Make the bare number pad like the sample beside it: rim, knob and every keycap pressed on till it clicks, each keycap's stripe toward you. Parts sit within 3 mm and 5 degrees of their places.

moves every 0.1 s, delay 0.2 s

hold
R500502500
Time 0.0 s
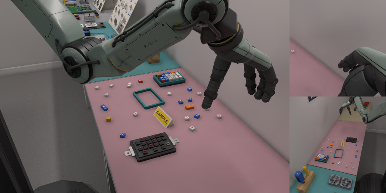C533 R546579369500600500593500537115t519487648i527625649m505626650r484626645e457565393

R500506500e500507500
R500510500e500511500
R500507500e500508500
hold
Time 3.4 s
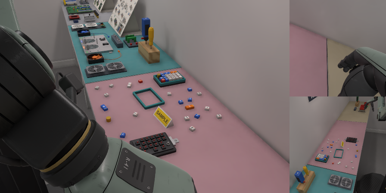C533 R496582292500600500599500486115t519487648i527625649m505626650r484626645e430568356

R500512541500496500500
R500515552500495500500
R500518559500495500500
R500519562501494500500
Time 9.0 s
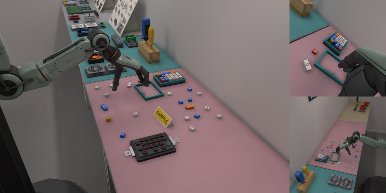C533 R478636483500600500590500543115t519487648i527625649m505626650r484626645e379600426

R495501488500495500500t500502501i500498501m500498500r500498500
R490503475500490499500t500505501i500495501m500495500r500495500
R487503465501487499500t500508501i500492501m500492500r500492500
R485500459501484499500t500510500i500491500m500490500r500490500
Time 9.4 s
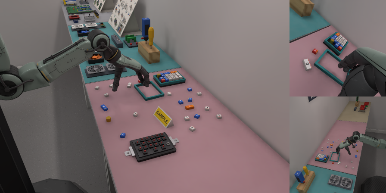C533 R477636479500600500588500548115t520488648i527624650m505625650r484625645e376600424

R483503457500483500500t500510500i500490500m500489500r500489500
R484510458500483500500t500510500i500490500m500489500r500489500
R485514459500483500500t500511500i500490500m500489500r500489500
R485515459500483500500t500511500i500489500m500489500r500489500
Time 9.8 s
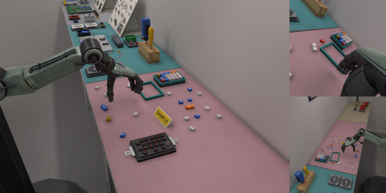C533 R469637461502600502574498568092t520500649i527612650m505612650r484613645e366599423

R485514459500484500500t500512500i500490500m500489500r500489500
R487512465500486500500t500511500i500489500m500489500r500489500
R490510475499490501500t500510500i500489500m500489500r500489500
R495507485499494501500t500509500i500489500m500488500r500489500
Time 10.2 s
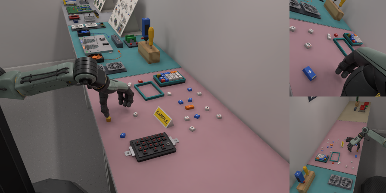C533 R463643444503600504554495584066t520514649i527598650m505599650r484599645e365599426

Rt500509500i500489500m500488500r500489500
Rt500509500i500494500m500489500r500490500
Rt500509500i500494500m500495500r500495500
Rt500500499m500499500r500496500
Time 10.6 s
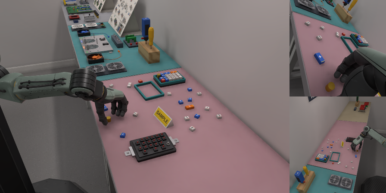C533 R461646438502600504548496588040t520525649i527585650m505584650r484585645e366599426

Rt501513497i500488498m500495499
Rt500499500i500498500m500499500r500499500
R498503501t500502501m500499500
R496508502t500505499i500498499m500498499
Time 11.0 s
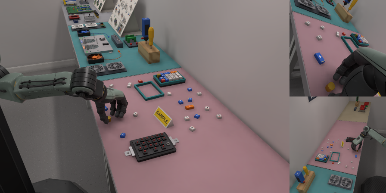C533 R461646438502600503548496588024t520534647i527576649m505579650r484580645e366599426

R496512503499500500500t500500501i500501500m500501500
R498513502m500501500
R499515502
R499517502
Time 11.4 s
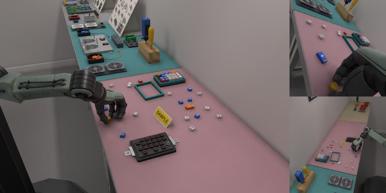C533 R460648439502600502548497588024t519535648i527577649m505578649r484580645e365599427

Rt501497501i500501500
hold
hold
Rt501500501i500499500
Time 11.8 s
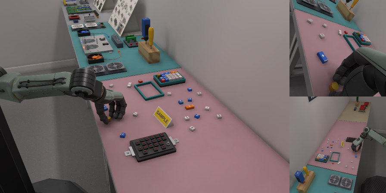C533 R459648439502600501548499588025t519535648i527578650m505579650r484580645e365599426

Rt502509499i500495499m500497499
R499511501t502518495i500490497m500495498
R499504501t503522494i500488496m500494498
R502497500t501497501i500505501m500502501
R505492498t501491503i500508502
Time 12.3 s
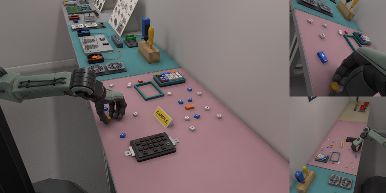C533 R459648439501600501548499588016t518538647i527572648m505576648r484580645e365599426

R504492497502500499500t501488503i500506502
Rt500494502i500503501
Rt500499500i500499500
Rt500502499
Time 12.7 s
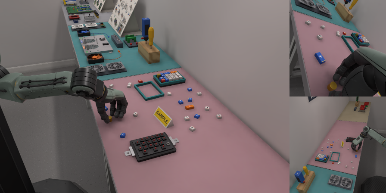C533 R461646438502600503548496588028t520532649i527580650m505579650r484580645e366599426

R500500501t500502499
hold
hold
R500494500t500499500i500501500m500502500r500501500
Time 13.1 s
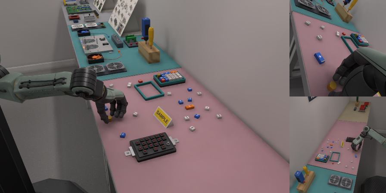C533 R461646439502600503548496588027t520533648i527579650m505579650r484580645e366599426

R500487500t500495500i500505500m500505500r500505500
R500481500t500492500i500508500m500509500r500508500
R501478501t500489500i500511500m500511500r500510500
R506483509500503500500t500489500i500511500m500511500r500511500
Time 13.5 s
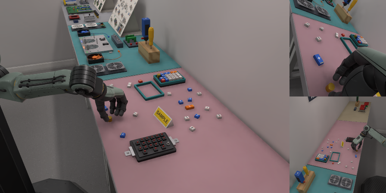C533 R460642438502600503548496588032t520531648i527582650m505582650r484583646e367599426

R513491518500506500500t500488500i500511500m500511500r500511500
R521497528500510501500t500488500i500511500m500511500r500511500
R527500537500513501500t500488500i500511500m500511500r500511500
R530501542499514500500t500489500i500511500m500511500r500511500
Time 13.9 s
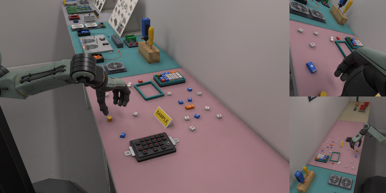C533 R465635444502600503554497584059t519517649i527595650m505596650r484596646e370600425

R532500544499515500500t500489500i500511500m500511500r500511500
R532500545500516500500t500489500i500511500m500511500r500511500
R533500545500516499500t500488500i500511500m500511500r500511500
R533500545500516499500t500490500i500509500m500509500r500509500
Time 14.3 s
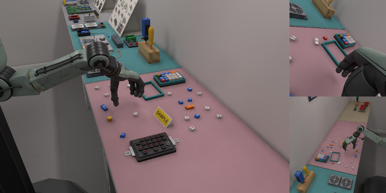C533 R478636462500600500571500570087t519503649i527610650m505610650r484610646e379600425

R532500545501515499500m500506500
R529504540501513499500
R524508533500511500500
R517509524500509500500
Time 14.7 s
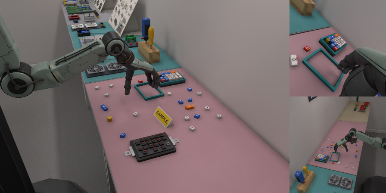C533 R493636482500600500586500552110t519491649i527621650m505620650r484621646e393598432

R512507516500506499500
R506504507
R501502501
hold
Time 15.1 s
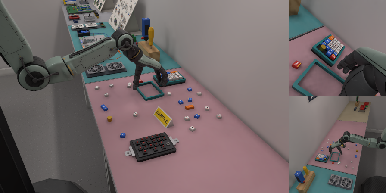C533 R500639492500600499591501541110t519491649i527621650m505621650r484621646e399596436

hold
R502506501
R504512502501501500500
R503515502
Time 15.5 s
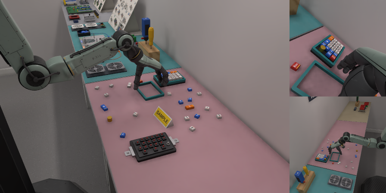C533 R500640492500600500591500542110t519491649i527621650m505621650r484621646e399596436

R501515500500500500500
R500513500
R499509500
R499504500
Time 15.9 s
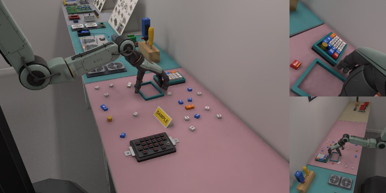C533 R501646492500600500591500541110t519491649i527621650m505621650r484621646e399596436

hold
hold
Rt500504500i500498500m500496500r500498500
Rt500505500i500496500m500495500r500496500
